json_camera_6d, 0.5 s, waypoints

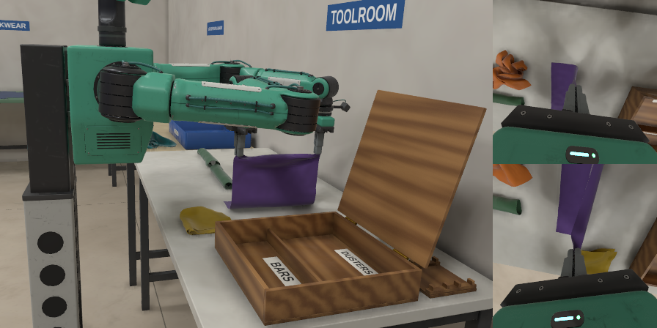R -24 -38 1506, -6 95 32, 61 29 -73, 2. L 237 -47 1570, -6 95 31, 25 32 -91, 2. Base. Camera 1378, 4 -97 -24
{"right": {"position": [-0.024, -0.038, 1.506], "rotation": [0.786, -0.152, 0.599, 0.615, 0.289, -0.734], "gripper": 0.002}, "left": {"position": [0.237, -0.047, 1.570], "rotation": [0.966, -0.025, 0.259, 0.253, 0.316, -0.914], "gripper": 0.002}, "base": [0.000, 0.000, 0.000]}

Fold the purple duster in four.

{"right": {"position": [-0.008, 0.052, 1.458], "rotation": [0.785, -0.177, 0.594, 0.612, 0.369, -0.699], "gripper": 0.002}, "left": {"position": [0.252, 0.045, 1.522], "rotation": [0.966, -0.034, 0.256, 0.247, 0.410, -0.878], "gripper": 0.000}, "base": [0.000, 0.000, 0.000]}
